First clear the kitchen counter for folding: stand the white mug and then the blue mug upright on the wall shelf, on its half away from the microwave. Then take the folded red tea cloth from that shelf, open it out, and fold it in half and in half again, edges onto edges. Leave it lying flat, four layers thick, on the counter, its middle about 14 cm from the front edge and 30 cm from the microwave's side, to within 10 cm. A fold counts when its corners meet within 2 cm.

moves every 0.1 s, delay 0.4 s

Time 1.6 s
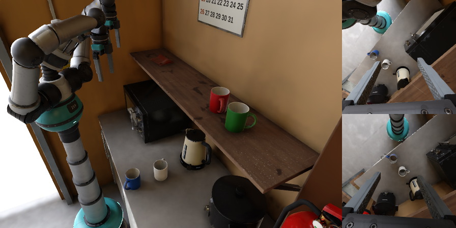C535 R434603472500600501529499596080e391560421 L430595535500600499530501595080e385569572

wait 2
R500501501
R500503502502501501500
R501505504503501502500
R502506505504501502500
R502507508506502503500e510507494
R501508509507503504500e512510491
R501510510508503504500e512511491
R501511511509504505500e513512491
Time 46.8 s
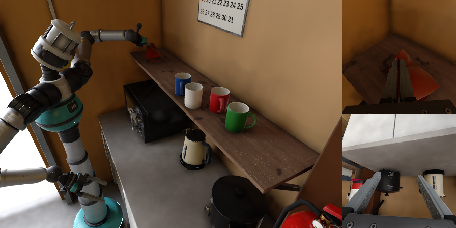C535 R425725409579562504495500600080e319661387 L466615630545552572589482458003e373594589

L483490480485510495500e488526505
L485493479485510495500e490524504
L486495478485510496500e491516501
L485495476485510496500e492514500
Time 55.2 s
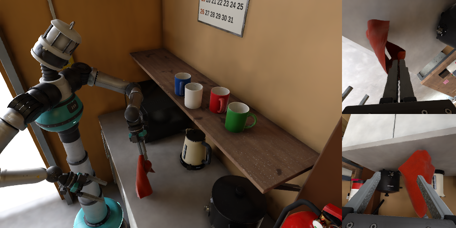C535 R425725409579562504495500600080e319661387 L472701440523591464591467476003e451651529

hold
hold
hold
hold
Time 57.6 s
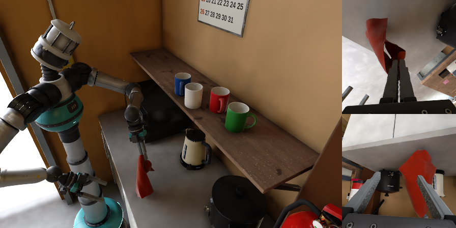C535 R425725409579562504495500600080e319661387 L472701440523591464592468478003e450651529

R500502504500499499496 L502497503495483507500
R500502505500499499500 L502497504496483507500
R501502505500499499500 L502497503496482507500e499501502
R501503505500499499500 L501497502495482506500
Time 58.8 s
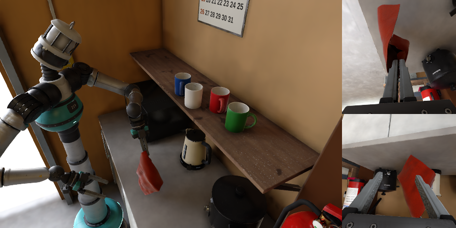C535 R426728415581559506492500600072e318665391 L474697444523591465587498549003e448656531

R501502505500499499496 L502497503496483507500
R501503505 L502497503496482507500
R500503505500500499500 L502497503495482507500
R500503506500499499500 L501497503495483506500e499501502
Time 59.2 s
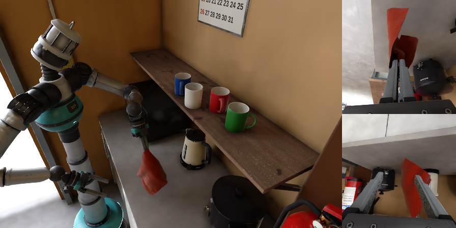C535 R426729417581558507491500600069e318667393 L474696445523591464570510570003e447658531

R500503506500499499497 L502497503496483506500
R500502505501499499500 L502497503496483507500
R500502505501499499500 L501498503495482507500
R500503505500499499500 L501497503495482506500
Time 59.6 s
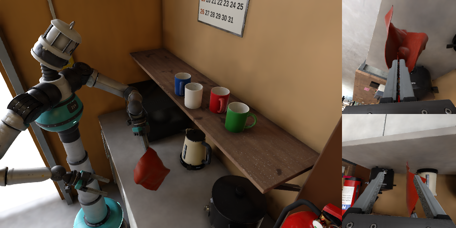C535 R426730420582556508490500599065e318669396 L475695447523591464548521585003e446659531

R501503505500500499497 L502497503496483506500
R501502505500500499500 L502497503496483507500
R500502505500499499500 L502497503496482507500
R500503505500499499500 L501497503496483507500
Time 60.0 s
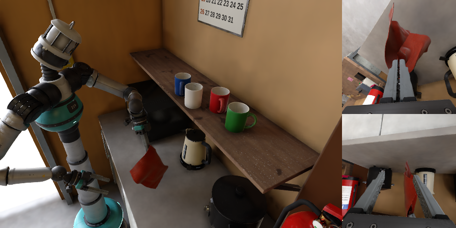C535 R426731422583555510488500599062e318670397 L476694448523591464525530592003e446660532

R500503504500499499500 L501497502495483506500
R500501503 L501498503495483506500
R500501503500500500497 L502497503496484506500
R500501503500500500500 L502498502497488505500
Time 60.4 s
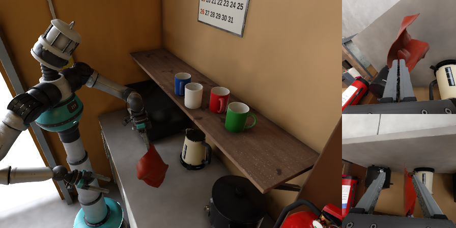C535 R426733424584554511488500599059e317672400 L477692449523591465494538592003e444662531

L501499501498492503500
L500500501499496502500
hold
L500500500
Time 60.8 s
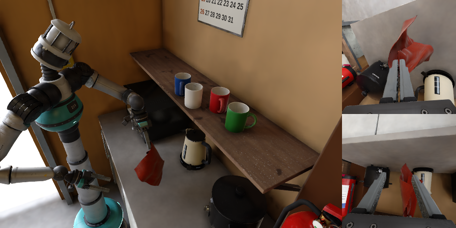C535 R426733425584554511487500599056e317673401 L477691450523591464472541587003e443664531

hold
hold
hold
hold
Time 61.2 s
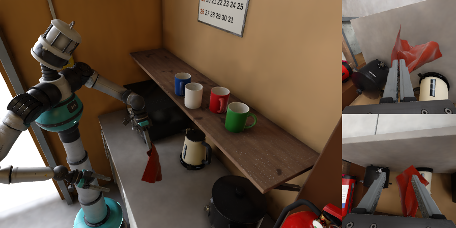C535 R426733426584553511487500599056e317673401 L477691451522591464466542584003e443665530

hold
hold
hold
hold
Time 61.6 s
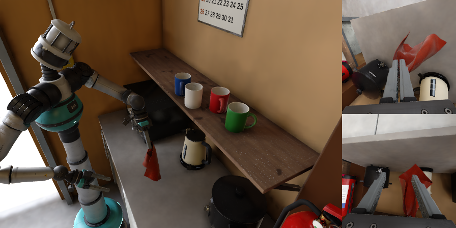C535 R426733426584553511487500599056e317673401 L477691450522591464466542585003e443665530

hold
hold
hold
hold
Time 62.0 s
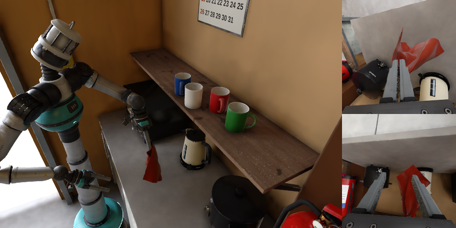C535 R426733426584553511487500599056e317673401 L477691450522591464467542585003e443665530

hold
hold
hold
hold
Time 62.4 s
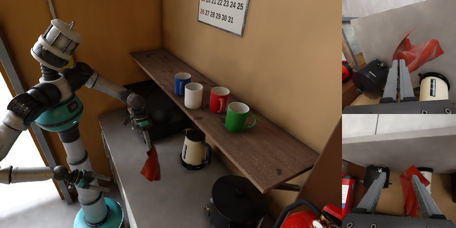C535 R426733426584553511487500599056e317673401 L477691450522591464467542585003e443665530

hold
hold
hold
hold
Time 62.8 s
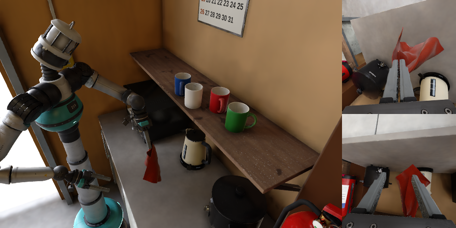C535 R426733426584553511487500599056e317673401 L477691450522591464467542585003e443665530

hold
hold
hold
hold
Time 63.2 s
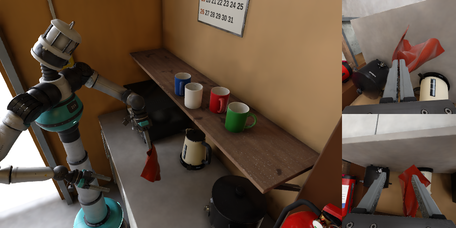C535 R426733426584553511487500599056e317673401 L477691450522591464467542585003e443665530

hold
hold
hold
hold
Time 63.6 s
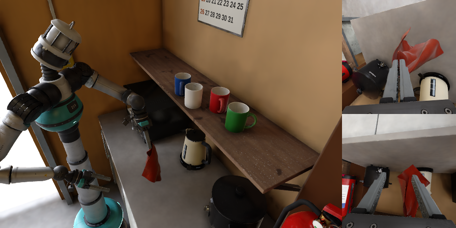C535 R426733426584553511487500599056e317673401 L477691450522591464467542585003e443665530

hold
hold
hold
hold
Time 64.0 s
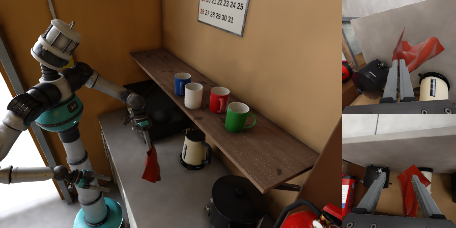C535 R426733426584553511487500599056e317673401 L477691450522591464467542585003e443665530

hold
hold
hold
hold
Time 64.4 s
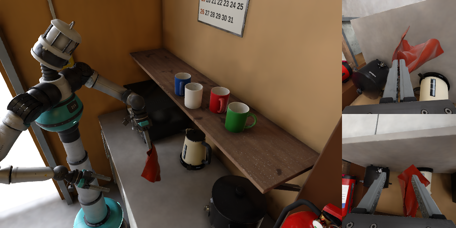C535 R426733426584553511487500599056e317673401 L477691450522591464467542585003e443665530

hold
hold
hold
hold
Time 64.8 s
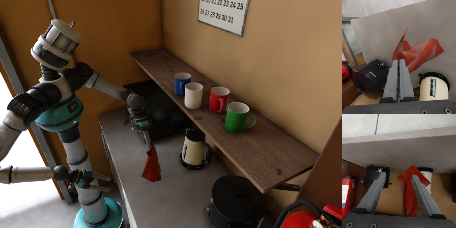C535 R426733426584553511487500599056e317673401 L477691450522591464467542585003e443665530

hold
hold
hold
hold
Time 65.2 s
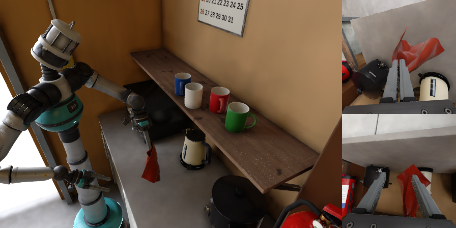C535 R426733426584553511487500599056e317673401 L477691450522591464467542585003e443665530

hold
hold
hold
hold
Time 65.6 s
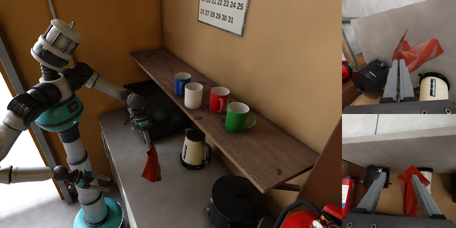C535 R426733426584553511487500599056e317673401 L477691450522591464467542585003e443665530

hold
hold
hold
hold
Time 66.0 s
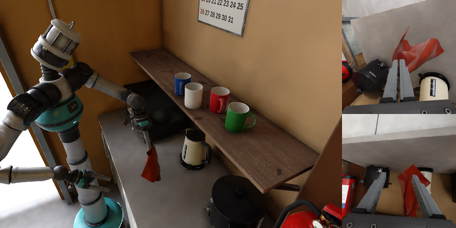C535 R426733426584553511487500599056e317673401 L477691450522591464467542585003e443665530

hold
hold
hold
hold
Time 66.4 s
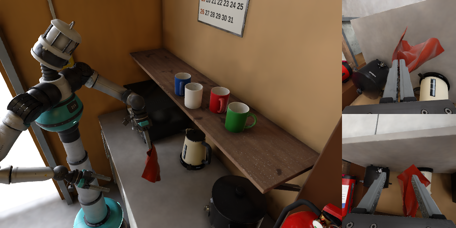C535 R426733426584553511487500599056e317673401 L477691450522591464467542585003e443665530

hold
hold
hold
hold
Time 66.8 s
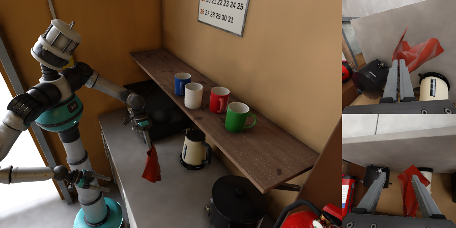C535 R426733426584553511487500599056e317673401 L477691450522591464467542585003e443665530

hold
R501500501
R507500503499501499500
R514500507498504499500
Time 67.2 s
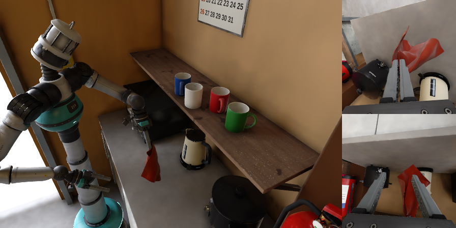C535 R426733426584553511487500599056e317673401 L477691450522591464467542585003e443665530

R525499512495508500500
R536498516493511500497
R542497519493512500500
R543497519493513500500e536531555
R541498516493511500500
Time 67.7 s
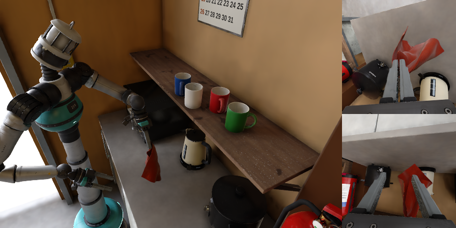C535 R431733428585553506491502600056e318676404 L477691450523591464467542585003e443665530

R538498513495509500500
R534498507497506500500
R529499502498503500500
R525500498
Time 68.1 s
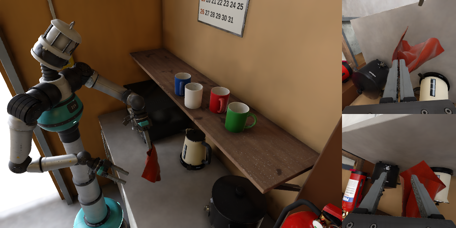C535 R451732437583553484510514598053e335693430 L477691451523591464467542585003e443665530

R523500497
R519500497
R515500497
R508500498
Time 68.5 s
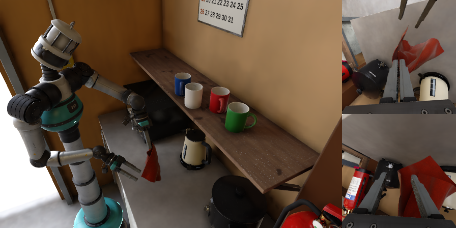C535 R463732439582552477516518597053e346695438 L477691450523591464467542585003e443665530

hold
R500500500
R500499500500500500460
R500500500500500500460
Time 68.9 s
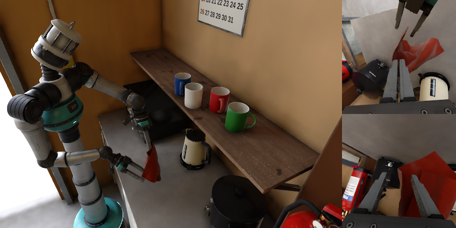C535 R471732438582552477516518597053e354696438 L477691450522591464467542585003e443665530

R500500500500500500460
R500500500500500500460
hold
hold
hold
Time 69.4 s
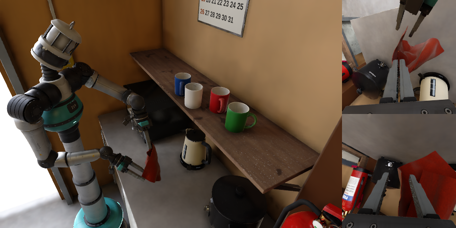C535 R471732438582552477516517597035e355696438 L477691450522591464467542585003e443665530

hold
hold
hold
hold
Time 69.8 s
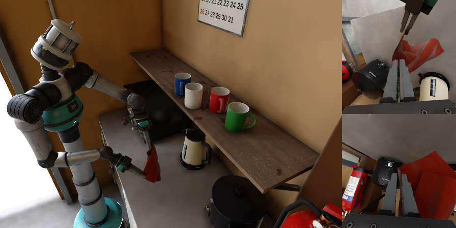C535 R471732438582552477516517597002e355696438 L477691450522591464467542585003e443665530

hold
hold
hold
hold
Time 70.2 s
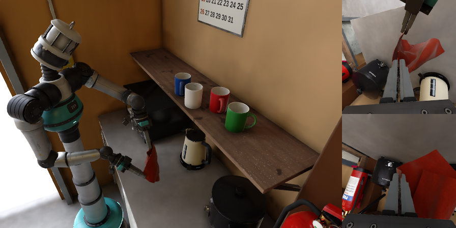C535 R471732438582552477516517597002e355696438 L477691450522591464467542585003e443665530

hold
hold
hold
hold
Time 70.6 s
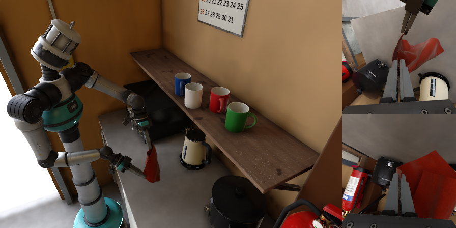C535 R471732438582552477516517597002e355696438 L477691450522591464467542585003e443665530

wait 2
R501499500499499501500 L501501502501502499500
R502499500499498501500 L503502504503505499500
R504497501497495502500 L505503507506510499500
R506496501496493503500 L506505510508514498500
R508495501495491504500 L507506511509515498500
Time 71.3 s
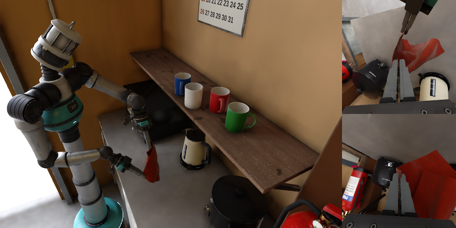C535 R471732438582552477515518597002e355696437 L477691451523591464467542585003e443665530

R509494502494490505500 L507507512509516498500
R509493502493489505500 L508506512509516498500
R509493502493489505500 L508506512509516498500
R509493501494489505500 L508505512510517497500
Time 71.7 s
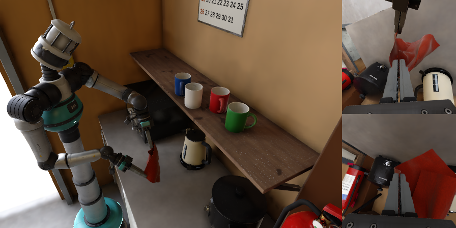C535 R473730438582554481507523597002e359696431 L480693454520593469483534592003e445661531

R509494501494489505500 L508506512510517497500
R509494501494489505500 L508506512509516498500
R508494502494489505500 L508506512509516498500
R508493501494489505500 L509505512509517497500
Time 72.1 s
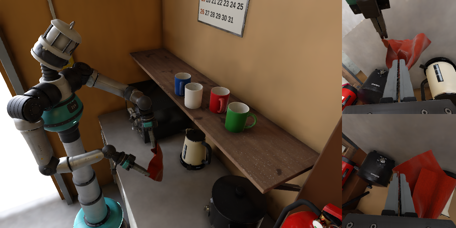C535 R477727438581558488492531595002e364695425 L483695458517596477503523597003e447659531

R508494501493489505500 L508505512509517497500
R509494501493489505500 L508506512509516498500
R509494501494489505500 L509506512510516498500
R509493501494489505500 L509505512509516497500
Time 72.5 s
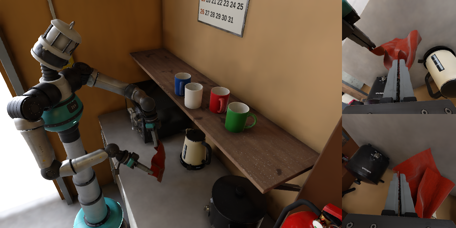C535 R481724439577564497472539588002e373691415 L487698464516598488532507595003e449655531

R508494500494489505500 L508505512509517497500
R508494501494490505500 L508505512509517498500
R508494501494490505500 L509505512509516498500
R509493501494489505500 L510505512509516497500
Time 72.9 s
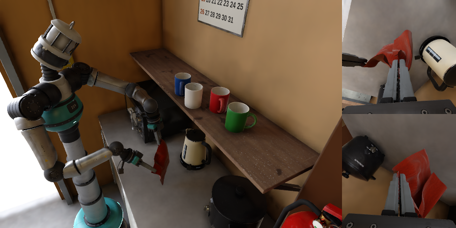C535 R485721439572569503455544578002e381686409 L491700469518598497554493584003e450652531

R508493500493489505500 L510505512509516497500e503493502
R508493500493489504500 L509505511509516498500
R508494501494489505500 L509505511509516498500
R508493501494490505500 L509505511509517497500
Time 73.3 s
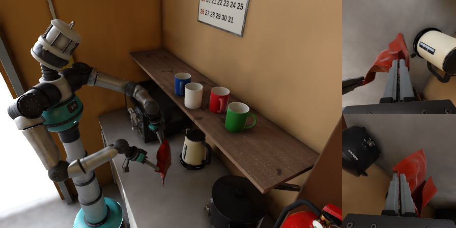C535 R488719440567574506442547567002e387682407 L494702474521598504570482569003e450651531

R508493501494490505500 L509504512509517497500
R508494500493489505500 L509504512510516498500
R509494499493489505500 L510505511510516498500
R508493499494489504500 L510505510509516498500
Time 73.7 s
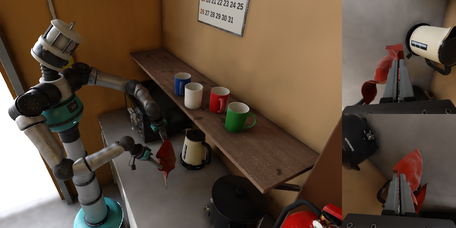C535 R492716440560579510429548551002e395676405 L498705479527596512583471547003e451649532

R508493500494490504500 L509505511509516497500
R507494500494491504500 L509504510509516497500
R506495500495492504500 L509504510508515498500
R505496500497494503500 L507503508506512499500
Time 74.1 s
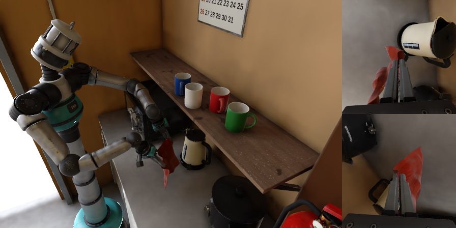C535 R496713440551585511417546532002e404669405 L503707484535592518591462517003e451647534

R503498500498497502500 L504502505504508499500
R501499500
R500499500500499500500
hold
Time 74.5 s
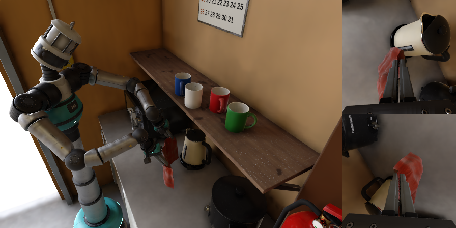C535 R498710440546588511412543518002e409664407 L506709488542588521591458493003e451647536

hold
hold
hold
hold
